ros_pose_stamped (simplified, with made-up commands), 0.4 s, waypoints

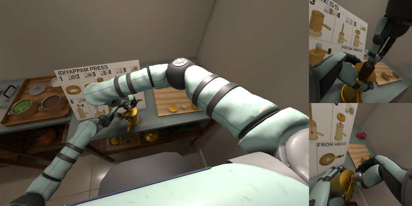R 409 35 166, -1 0 -100, 34 -94 0, 15, tips 12 24 104, 20 51 105, 5 53 105. L 411 42 113, -11 -93 -34, -99 12 0, 57, tips 14 -3 105, 19 -74 106, 5 -71 106. Base. Head -13 54. Camera 77 -14 662, 55 -13 -83, -22 -98 1
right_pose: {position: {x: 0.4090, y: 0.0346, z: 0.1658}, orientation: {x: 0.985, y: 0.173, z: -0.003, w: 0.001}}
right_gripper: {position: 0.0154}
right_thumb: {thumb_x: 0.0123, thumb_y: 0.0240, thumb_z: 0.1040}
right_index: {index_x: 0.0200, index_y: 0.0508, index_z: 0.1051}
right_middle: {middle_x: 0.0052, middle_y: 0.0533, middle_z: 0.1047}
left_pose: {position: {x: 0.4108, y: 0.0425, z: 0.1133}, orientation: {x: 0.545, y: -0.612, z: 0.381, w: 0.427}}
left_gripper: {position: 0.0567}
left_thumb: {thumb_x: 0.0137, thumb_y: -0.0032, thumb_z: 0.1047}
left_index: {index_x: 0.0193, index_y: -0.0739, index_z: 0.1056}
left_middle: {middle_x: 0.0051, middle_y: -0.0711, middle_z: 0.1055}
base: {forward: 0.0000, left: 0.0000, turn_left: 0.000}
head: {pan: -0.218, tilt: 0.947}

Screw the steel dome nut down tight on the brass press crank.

right_pose: {position: {x: 0.4090, y: 0.0345, z: 0.1658}, orientation: {x: 0.966, y: -0.260, z: -0.003, w: 0.002}}
right_gripper: {position: 0.0010}
right_thumb: {thumb_x: 0.0141, thumb_y: 0.0337, thumb_z: 0.1017}
right_index: {index_x: 0.0190, index_y: 0.0459, index_z: 0.1041}
right_middle: {middle_x: 0.0052, middle_y: 0.0492, middle_z: 0.1037}
left_pose: {position: {x: 0.4111, y: 0.0412, z: 0.1126}, orientation: {x: 0.546, y: -0.612, z: 0.380, w: 0.427}}
left_gripper: {position: 0.0418}
left_thumb: {thumb_x: 0.0137, thumb_y: -0.0191, thumb_z: 0.1037}
left_index: {index_x: 0.0183, index_y: -0.0626, index_z: 0.1049}
left_middle: {middle_x: 0.0055, middle_y: -0.0652, middle_z: 0.1050}
base: {forward: 0.0000, left: 0.0001, turn_left: -0.001}
head: {pan: -0.226, tilt: 0.946}
